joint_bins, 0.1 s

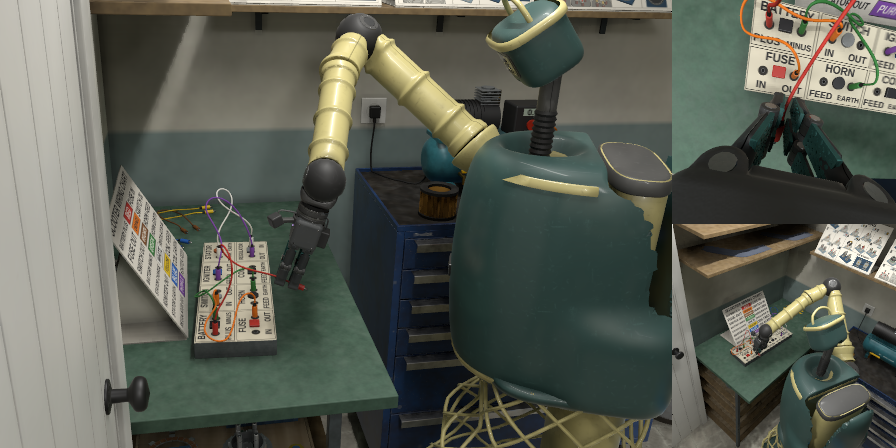R joints 129 16 65 127 -84 -60 94, 535 109 145, 30 6 -95, 21 -98 0, 11. Torso joints 594. Base. Camera 211 1372 813, 16 -91 -38, -98 -19 4

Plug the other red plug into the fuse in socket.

129 121 125 126 111 128 140 18 128 128 128 128
